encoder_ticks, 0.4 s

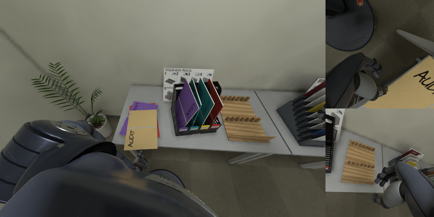R joints 80 75 -62 110 75 -82 35, 513 -382 1247, -9 0 -100, 99 -5 -9, 22, tips 15 28 124, 23 65 125, 6 65 125, -10 40 66, -22 39 60. L joints 17 44 -108 107 -19 -77 -50, 211 244 773, 84 33 -43, 40 16 90, 26, tips 15 -26 125, 23 -68 126, 6 -67 125, -10 -40 66, -21 -39 60. Torso joints 862. Base. Head 26 54. Camera 116 31 1564, 52 25 -81, 43 -90 0
2958,2907,1340,3296,2897,1116,2450,22,15,28,124,23,65,125,6,65,125,-10,40,66,-22,39,60,2242,2545,824,3263,1836,1171,1483,26,15,-26,125,23,-68,126,6,-67,125,-10,-40,66,-21,-39,60,862,0,0,2048,2341,2667

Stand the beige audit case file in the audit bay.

2958,2907,1340,3296,2898,1116,2450,22,15,28,124,23,65,125,6,65,125,-10,40,66,-21,39,59,2272,2575,833,3261,1858,1215,1463,26,15,-26,125,24,-67,126,6,-67,125,-10,-41,65,-21,-39,59,862,0,0,2048,2342,2668
